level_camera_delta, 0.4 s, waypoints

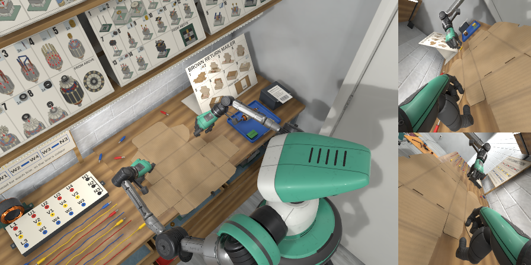R 34 1368 1050, -20 98 4, -83 -14 -54, 16, tips 17 25 106, 17 69 108, 6 44 74, -10 41 66, -21 39 60. L -219 1366 808, -3 98 20, -59 14 -79, 16, tips 17 -25 106, 17 -69 107, 6 -43 74, -10 -40 66, -21 -39 60. Base. Camera 1410, 1 79 61, 100 -1 0

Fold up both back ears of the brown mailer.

R502542494500502500501t500499500i500500500m500500500r500500500l500500500 L506544502500500500501t500500500i500500500m500500500r500500500l500501501 B500500500
